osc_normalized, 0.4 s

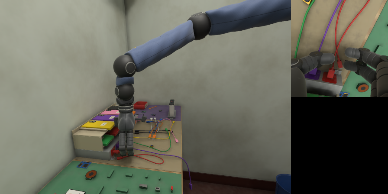R 847 69 832, -2 8 -100, -54 84 8, 18, tips 0 -21 158, 15 20 161, -15 19 160. Base. Camera 495 499 1200, 49 -84 -23, -87 -49 -5

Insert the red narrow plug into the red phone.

[-0.036, 0.035, -0.153, 0.010, 0.042, 0.034, 0.76, 0.000, 0.000, 0.000, 0.000, 0.000, 0.000, 0.000, 0.000, 0.000, 0.000, 0.000, 0.000]
